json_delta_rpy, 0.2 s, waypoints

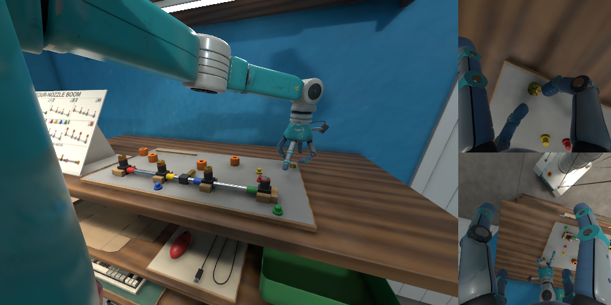R 418 -21 360, 0 0 -100, 0 100 0, 126, tips 0 -73 123, 72 0 123, 0 72 123, -72 0 123. L 619 267 39, 0 2 -100, 19 -98 -2, 29, tips 0 21 111, 92 0 112, 0 -21 112, -96 0 108. Base. Head 47 19. Camera 141 68 231, 64 69 -33, 73 -68 0

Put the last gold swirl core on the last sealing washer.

{"right": {"position": {"x": 0.1, "y": 0.0, "z": -0.1}}, "left": {"position": {"x": -0.5, "y": 0.0, "z": -14.7}, "thumb": {"thumb_x": 0.0, "thumb_y": -0.1, "thumb_z": 0.0}, "index": {"index_x": 3.9, "index_y": 0.0, "index_z": -3.9}, "middle": {"middle_x": 0.0, "middle_y": 0.5, "middle_z": 0.0}, "ring": {"ring_x": 0.2, "ring_y": 0.0, "ring_z": 0.1}}}
